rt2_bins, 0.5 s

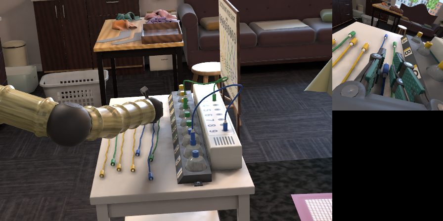R 869 26 837, 31 90 -32, 94 -33 0, 20. Base. Camera 303 -1841 1515, 30 90 -33, 94 -33 -6

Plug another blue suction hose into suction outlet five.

0 126 129 120 128 128 128 210 128 128 128
